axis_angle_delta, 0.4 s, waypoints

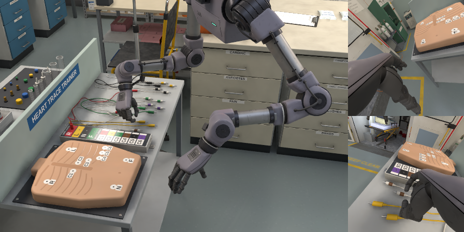R 343 -159 47, -30 19 -94, 65 75 -6, 11, tips 15 28 108, 23 65 110, 5 43 74, -11 40 67, -27 37 60. L 328 383 140, 0 0 -100, -100 0 0, 96, tips 15 12 123, 26 -105 124, 5 -106 125, -16 -106 122, -40 -102 103. Base. Camera 736 1254 1044, -32 -77 -56, -92 39 -1

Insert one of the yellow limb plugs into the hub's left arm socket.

right position: -6.0 1.8 -4.0; rotation: 0.34 0.89 0.30 8.4; gripper: 1.1; thumb: 0.0 0.0 0.0; index: 0.0 0.0 0.0; middle: 0.0 0.0 0.0; ring: 0.0 0.0 0.0; little: 0.0 0.0 0.0
left position: 0.0 0.0 0.0
base: 0.0 0.0 0.0
